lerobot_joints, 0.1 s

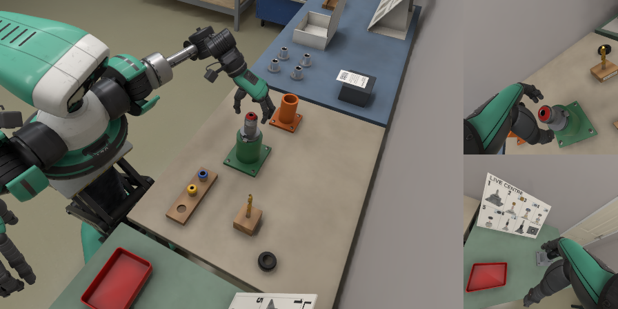R joints 155 63 -87 105 -87 115 -122, 414 -294 1234, 0 0 -100, 93 -36 0, 96, tips 15 -12 123, 21 106 124, 4 106 125, -13 107 122, -28 104 102. L joints 120 81 -72 121 82 -96 50, 461 325 1082, -1 0 -100, -98 -22 1, 68, tips 15 -5 124, 24 -88 125, 6 -88 125, -10 -41 65, -22 -40 58. Torso joints 172. Base. Camera 796 -253 1708, -36 52 -78, 81 59 1
{"right_j1.pos": 155.2, "right_j2.pos": 63.1, "right_j3.pos": -86.6, "right_j4.pos": 105.3, "right_j5.pos": -86.8, "right_j6.pos": 114.7, "right_j7.pos": -122.0, "right_grip.pos": 100, "right_thumb_x.pos": 15.0, "right_thumb_y.pos": -12.0, "right_thumb_z.pos": 123.1, "right_index_x.pos": 21.1, "right_index_y.pos": 105.6, "right_index_z.pos": 124.2, "right_middle_x.pos": 4.0, "right_middle_y.pos": 106.3, "right_middle_z.pos": 125.3, "right_ring_x.pos": -12.5, "right_ring_y.pos": 106.7, "right_ring_z.pos": 121.6, "right_little_x.pos": -28.1, "right_little_y.pos": 104.4, "right_little_z.pos": 102.2, "left_j1.pos": 119.9, "left_j2.pos": 80.7, "left_j3.pos": -71.8, "left_j4.pos": 121.0, "left_j5.pos": 81.5, "left_j6.pos": -96.2, "left_j7.pos": 49.5, "left_grip.pos": 71, "left_thumb_x.pos": 15.2, "left_thumb_y.pos": -5.3, "left_thumb_z.pos": 124.3, "left_index_x.pos": 24.0, "left_index_y.pos": -88.2, "left_index_z.pos": 125.2, "left_middle_x.pos": 6.4, "left_middle_y.pos": -88.3, "left_middle_z.pos": 125.3, "left_ring_x.pos": -9.6, "left_ring_y.pos": -41.0, "left_ring_z.pos": 64.9, "left_little_x.pos": -21.7, "left_little_y.pos": -39.7, "left_little_z.pos": 58.2, "t1.pos": 172.0, "forward.pos": 0.0, "left.pos": 0.0, "turn_left.pos": 0.0}

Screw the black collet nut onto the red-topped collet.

{"right_j1.pos": 155.1, "right_j2.pos": 63.1, "right_j3.pos": -86.6, "right_j4.pos": 105.3, "right_j5.pos": -86.9, "right_j6.pos": 114.7, "right_j7.pos": -122.1, "right_grip.pos": 100, "right_thumb_x.pos": 14.9, "right_thumb_y.pos": -12.0, "right_thumb_z.pos": 123.1, "right_index_x.pos": 21.1, "right_index_y.pos": 105.6, "right_index_z.pos": 124.3, "right_middle_x.pos": 3.9, "right_middle_y.pos": 106.3, "right_middle_z.pos": 125.3, "right_ring_x.pos": -12.6, "right_ring_y.pos": 106.7, "right_ring_z.pos": 121.6, "right_little_x.pos": -28.2, "right_little_y.pos": 104.3, "right_little_z.pos": 102.2, "left_j1.pos": 120.3, "left_j2.pos": 79.9, "left_j3.pos": -71.3, "left_j4.pos": 120.1, "left_j5.pos": 81.9, "left_j6.pos": -97.1, "left_j7.pos": 49.2, "left_grip.pos": 71, "left_thumb_x.pos": 15.3, "left_thumb_y.pos": -5.4, "left_thumb_z.pos": 124.3, "left_index_x.pos": 24.0, "left_index_y.pos": -87.8, "left_index_z.pos": 125.2, "left_middle_x.pos": 5.9, "left_middle_y.pos": -89.1, "left_middle_z.pos": 124.7, "left_ring_x.pos": -9.6, "left_ring_y.pos": -40.2, "left_ring_z.pos": 65.2, "left_little_x.pos": -21.5, "left_little_y.pos": -39.7, "left_little_z.pos": 58.2, "t1.pos": 172.0, "forward.pos": 0.0, "left.pos": -0.1, "turn_left.pos": 0.0}
